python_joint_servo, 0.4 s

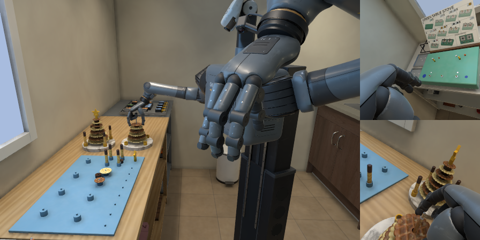R joints -38 53 47 90 95 -68 -23, 289 -668 134, 6 30 -95, 98 -19 0, 41, tips 17 6 124, 27 84 125, 6 44 65, -13 42 58. L joints 80 139 -62 114 -71 72 -160, 393 441 476, 0 0 -100, -94 -34 0, 96, tips 17 13 122, 29 -106 123, 6 -107 125, -18 -107 121. Torso joints 740. Base. Camera 599 706 596, -38 -87 -30, -92 40 1
right.servo_j([-0.656, 0.931, 0.814, 1.575, 1.653, -1.195, -0.408])
right.gripper.move(0.041)
right.move_thumb(0.017, 0.006, 0.124)
right.move_index(0.027, 0.084, 0.125)
right.move_middle(0.006, 0.044, 0.065)
right.move_ring(-0.013, 0.042, 0.058)
left.servo_j([1.399, 2.432, -1.080, 1.987, -1.246, 1.249, -2.793])
left.gripper.move(0.096)
left.move_thumb(0.017, 0.013, 0.122)
left.move_index(0.029, -0.106, 0.123)
left.move_middle(0.006, -0.107, 0.125)
left.move_ring(-0.018, -0.107, 0.121)
torso.move(0.740)
base.move(0.000, 0.000, 0.000)

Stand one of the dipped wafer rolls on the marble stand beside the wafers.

right.servo_j([-0.672, 0.946, 0.837, 1.631, 1.649, -1.207, -0.359])
right.gripper.move(0.052)
right.move_thumb(0.017, 0.000, 0.124)
right.move_index(0.028, 0.093, 0.125)
right.move_middle(0.006, 0.044, 0.072)
right.move_ring(-0.013, 0.041, 0.064)
left.servo_j([1.399, 2.432, -1.081, 1.987, -1.246, 1.248, -2.794])
